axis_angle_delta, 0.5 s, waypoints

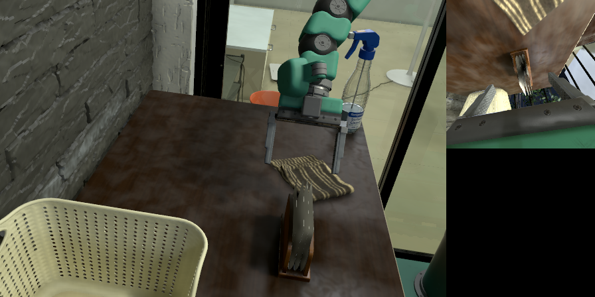R 552 298 843, 0 62 -78, -100 1 0, 110. Camera 632 953 1284, 8 -83 -55, -99 -15 8

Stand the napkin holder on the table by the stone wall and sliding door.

position: -0.7 5.6 -7.8; rotation: -0.85 0.53 -0.08 0.5
